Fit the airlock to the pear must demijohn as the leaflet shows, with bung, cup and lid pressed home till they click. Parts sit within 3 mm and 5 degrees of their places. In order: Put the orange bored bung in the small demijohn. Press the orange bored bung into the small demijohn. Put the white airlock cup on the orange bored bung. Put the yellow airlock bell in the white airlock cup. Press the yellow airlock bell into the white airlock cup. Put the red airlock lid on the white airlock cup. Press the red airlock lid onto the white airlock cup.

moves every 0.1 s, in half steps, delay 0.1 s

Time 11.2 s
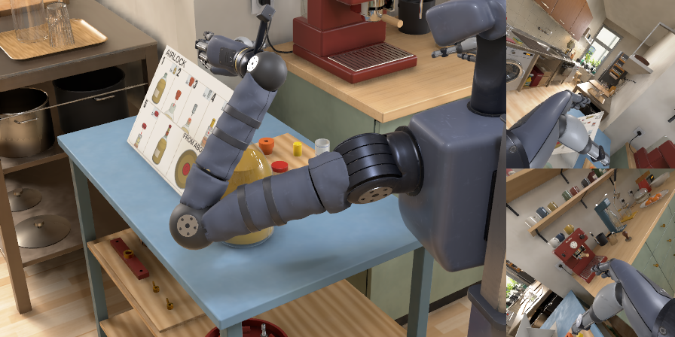C529 R608665686414522546547500588096t515488623i521606624m504606625r487607622l472604602e685719640 L487639633518522596597511480096t515512623i521394624m504394625r487393622l472396602e468698553

hold
B499500503
B498500511
B496500522
B494500532
R497498497 L497500495 B493500542
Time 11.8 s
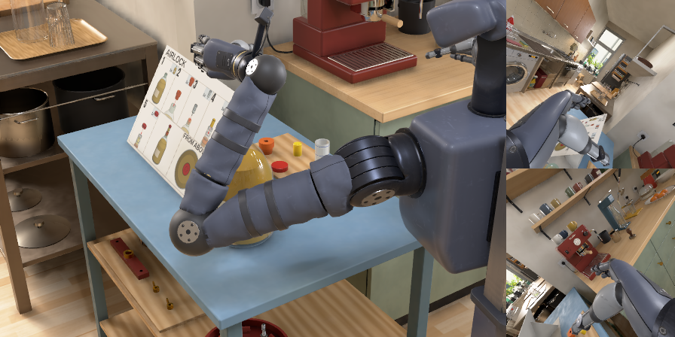C529 R604665685412522543544500590096t515488623i521606624m504606625r487607622l472604602e682719642 L484639628514522596598511483096t515512623i521394624m504394625r487393622l472396602e468698547

B491500551
R498500500 B489499558
B488499565
L501498496 B487499570
B486499573
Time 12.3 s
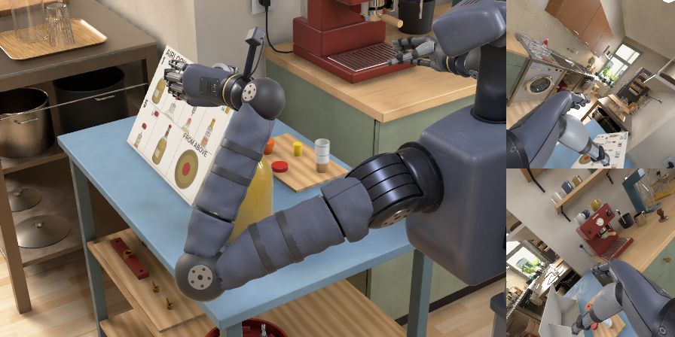C529 R575665676405522522522500597096t515488623i521606624m504606625r487607622l472604602e664719651 L472639593492522597599511506096t515512623i521394624m504394625r487393622l472396602e474699515

R500500500 B486499576
B486499578
B486499577
B486499574
B486499571
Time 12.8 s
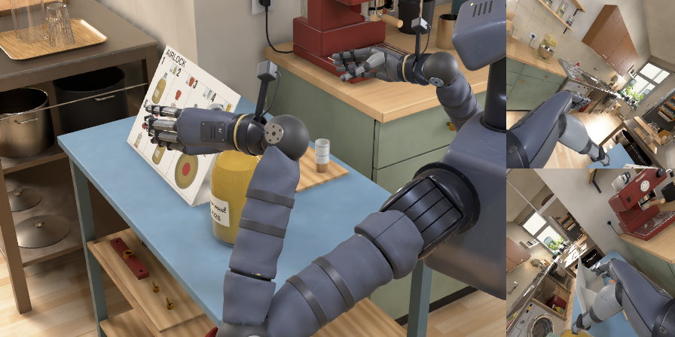C529 R545665657403522496496500600096t515488623i521606624m504606625r487607622l472604602e635719657 L468639549467522592594510532096t515512623i521394624m504394625r487393622l472396602e493699471

B487499567
B489499560
B491499552
B492499544
R501500502 B493500535
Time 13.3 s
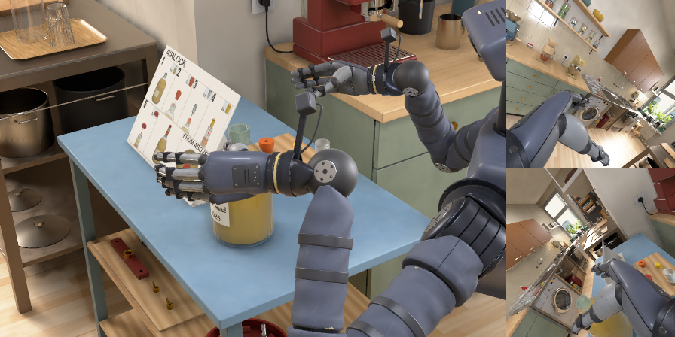C529 R522665631407522471470500595096t515488623i521606624m504606625r487607622l472604602e610719655 L476639507444522580583510555096t515512623i521394624m504394625r487393622l472396602e518699440

L501500502 B495500525
B497500515
R501502504 L497500505
hold
L500500502
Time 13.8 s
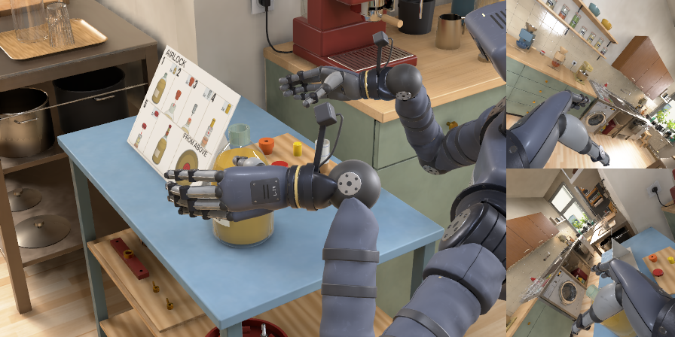C529 R518665624409522465464500593096t515488623i521606624m504606625r487607622l472604602e603719653 L479639498438522576579511561096t515512623i521394624m504394625r487393622l472396602e528698431

hold
hold
hold
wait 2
Ri499500500m500490500r500497501
Ri497500500m500466493r500476499l501488505
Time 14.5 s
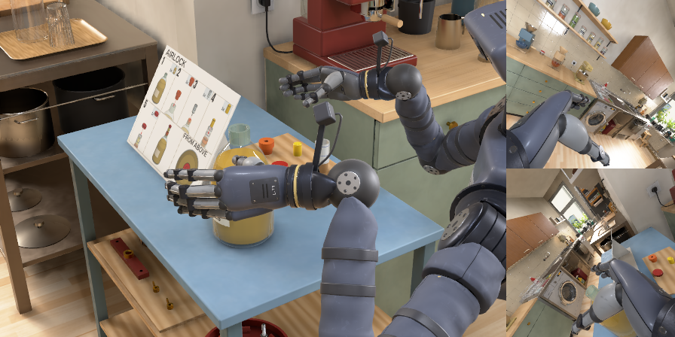C529 R518665625409522465464500593096t515488623i521606624m504606625r487607622l472604602e603719653 L479639498439522576579511561096t515512623i521394624m504394625r487393622l472396602e528698431

Ri495500500m501445471r501442481l505457504
Ri495500500m502450457r502439455l507437481
Rm502471461r502460450l506449455
Rm501491479l502477457
Rm501497492r501499488l500497475
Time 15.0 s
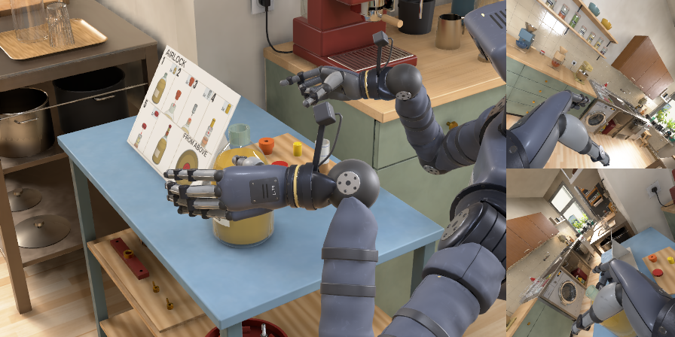C529 R518665625409522465464500593072t515488623i515605624m506544582r489540576l479538576e603719653 L479639498439522576579511561096t515512623i521394624m504394625r487393622l472396602e528698431

Rm500500494l500500494
Rr501501495l501500496
hold
Rr500500498
Rr500500499
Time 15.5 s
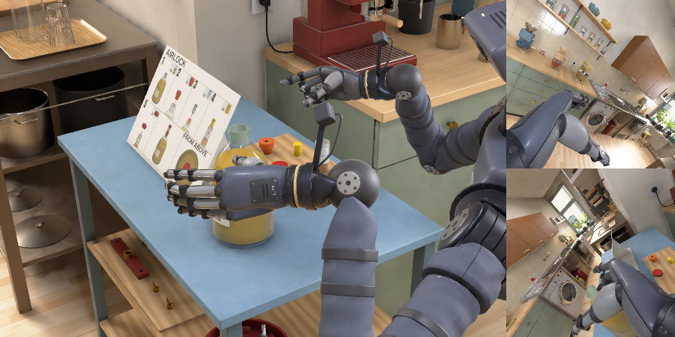C529 R518665625409522465464500593072t515488623i515605624m506544574r490540566l479539560e603719653 L479639498439522576579511561096t515512623i521394624m504394625r487393622l472396602e528698431

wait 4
R499514522500506498500t500506502i500490502
R497530547499512498500t500512502
R495540565499518496500t500511501i500491501
R490548574498522493500t500510500i500495500
R485550579498528491500t500502499i500496500e526512496
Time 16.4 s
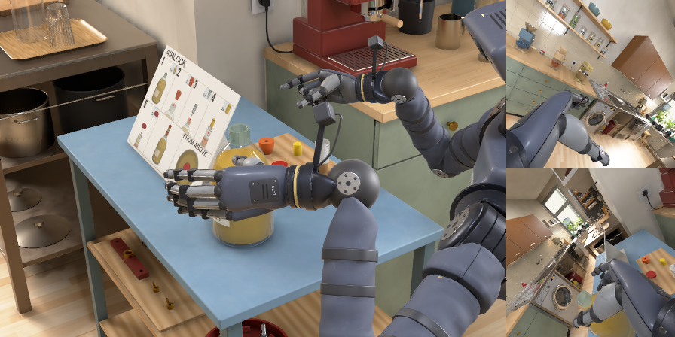C529 R517670634407524472472501596057t515498625i515596626m506544574r490540566l479539560e609722653 L480639498439522576579511561096t515512623i521394624m504394625r487393622l472396602e528698431

R479552579498532491500i500499500e510508494
R476550574498534491500t500505500i500493500m500500499r500500499l500500499e494510490
R479550569496534491500t500501500i499500500m500499500l500501500e482510488
R484550564497534489500t500507500i500495500m500500499l500500499e482510488
R489552561498534489500t500499500i500502500m500500501r499500500l500500501e482508488
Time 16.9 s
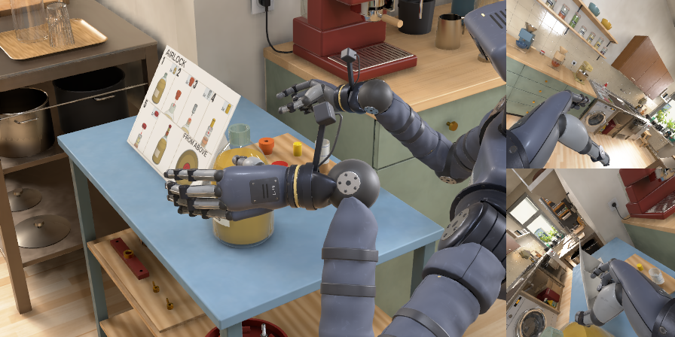C529 R512683654405531496497505600049t515503624i515590626m506544574r490540566l479539559e611725651 L480639498439522576579511561096t515512623i521394624m504394625r487393622l472396602e528698431

R494552558498536491500e482508488
R496552559496536491500r500500501
R498552559497534489500
R500554558498534489500
R500556560498534491500
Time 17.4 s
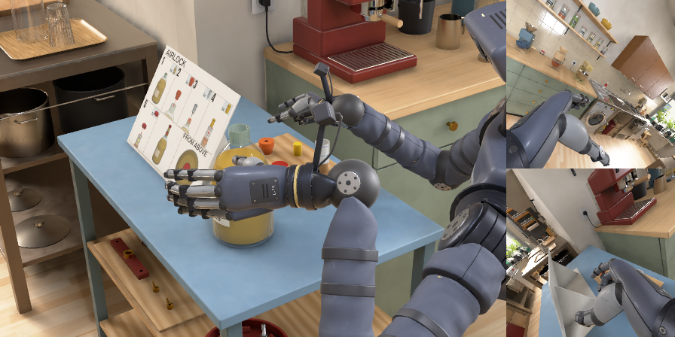C529 R510698672412540526530506595049t515503624i515591626m506544575r490540566l479539560e606727648 L479639498439522576579511561096t515512623i521394624m504394625r487393622l472396602e528698431

R501556562496534491500e478498490
R503558564497534489500e477494494
R504558567498534489500e473496493
R505562571498532491500e471496493
R505564573498532491500e471492493
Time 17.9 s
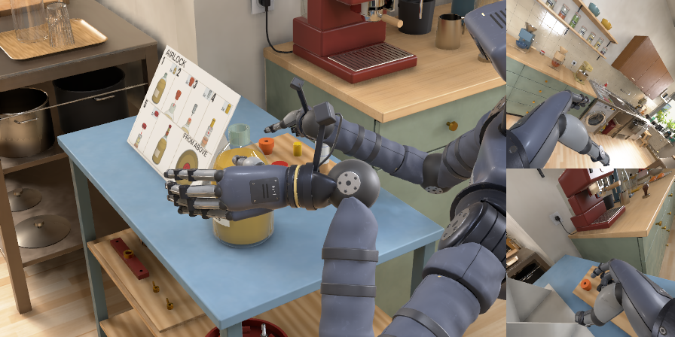C529 R511715691429549550560504580050t515503624i515591626m506544575r490540566l479539560e600728645 L480639498439522576579511561096t515512623i521394624m504394625r487393622l472396602e528699431

R506560567498526493500
R506552559498520493500
R505540547499514496500
R505528532500510498500
R504514517
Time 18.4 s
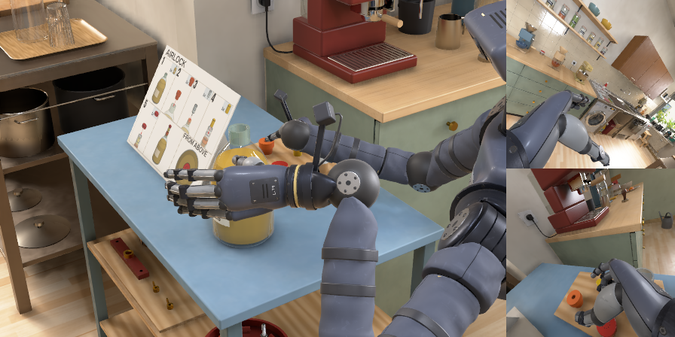C529 R513732711448555566578500562050t515503624i515591626m506544575r490540566l479539560e593725643 L479639498439522576579511561096t515512623i521394624m504394625r487393622l472396602e528698431

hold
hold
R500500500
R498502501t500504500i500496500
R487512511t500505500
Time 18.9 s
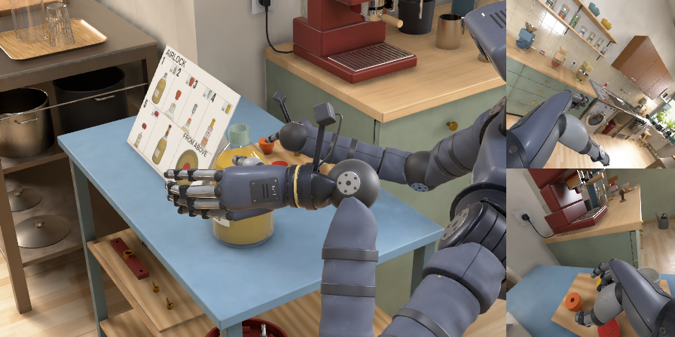C529 R514734713449555567580500561050t515503624i515591626m506544575r490540566l479539560e593725643 L480639498439522576579511561096t515512623i521394624m504394625r487393622l472396602e528698431

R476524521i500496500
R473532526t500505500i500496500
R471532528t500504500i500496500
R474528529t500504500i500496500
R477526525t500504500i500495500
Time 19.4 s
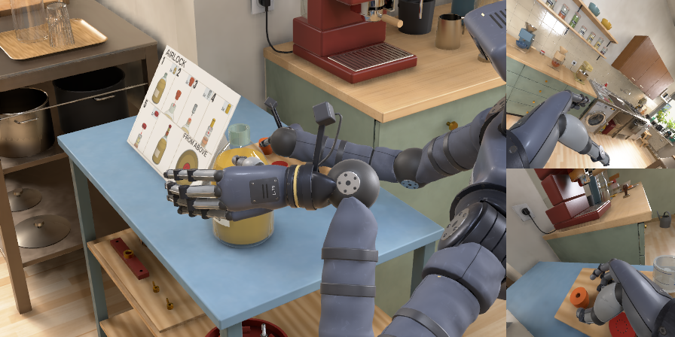C529 R508740719450555567580500560040t515509624i515585626m506544575r490540566l479539560e586721642 L479639498439522576579511561096t515512623i521394624m504394625r487393622l472396602e528698431

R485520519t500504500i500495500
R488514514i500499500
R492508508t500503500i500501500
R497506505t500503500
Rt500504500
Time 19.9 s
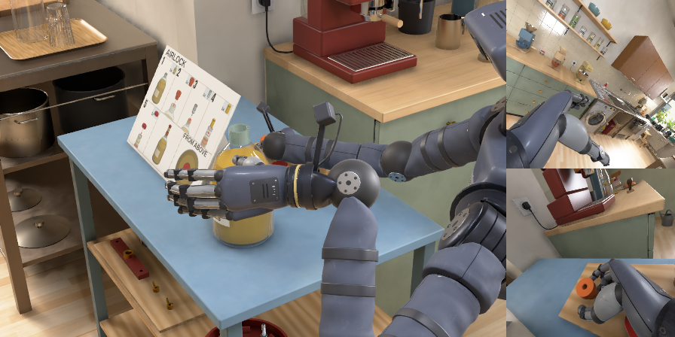C529 R504745724449555567580500561034t515514624i515582626m506544575r490540566l479539560e579717641 L480639498439522576579511561096t515512623i521394624m504394625r487393622l472396602e528698431

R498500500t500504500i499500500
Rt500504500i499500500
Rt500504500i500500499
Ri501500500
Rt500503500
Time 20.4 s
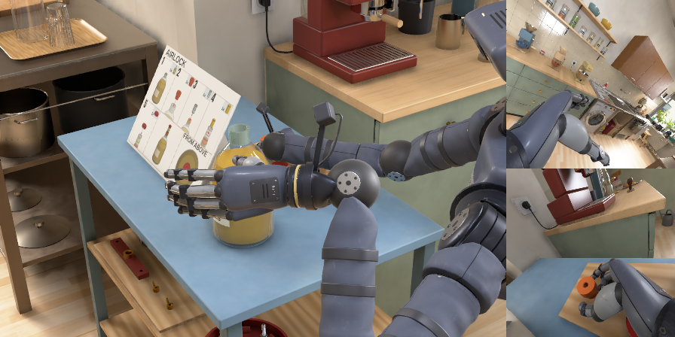C529 R503745724449555567580500561030t515520624i514584625m506544575r490540566l479539560e578716641 L480639498439522576579511561096t515512623i521394624m504394625r487393622l472396602e528698431

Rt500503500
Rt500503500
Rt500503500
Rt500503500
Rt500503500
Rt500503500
